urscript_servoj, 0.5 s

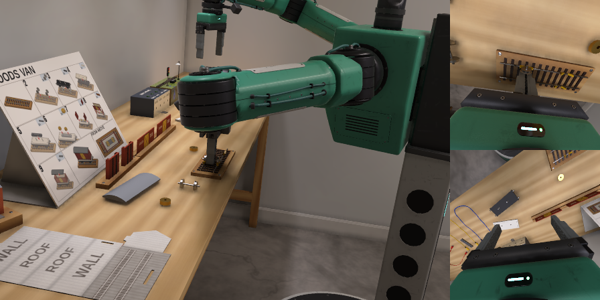R joints 109 14 -89 85 -72 97 -107, 575 16 267, 0 0 -100, 0 100 0, 110. L joints 81 69 -91 135 81 -85 84, 396 286 30, -1 -1 -100, 30 -95 1, 3. Torso joints 598. Base. Camera -179 1354 463, 42 -85 -32, -88 -47 8
servoj([1.8975, 0.2483, -1.5447, 1.4892, -1.2633, 1.6996, -1.8759]) # right
rq_move(0) # right
servoj([1.4127, 1.2071, -1.5902, 2.3645, 1.4161, -1.4895, 1.4717]) # left
rq_move(249) # left
set_torso([0.598])
set_base([0.000, 0.000, 0.0000])

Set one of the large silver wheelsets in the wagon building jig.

servoj([1.8528, 0.3273, -1.5991, 1.5849, -1.3035, 1.6312, -1.6174]) # right
rq_move(97) # right
servoj([1.4346, 1.2029, -1.5707, 2.3713, 1.4451, -1.5195, 1.4798]) # left
rq_move(221) # left
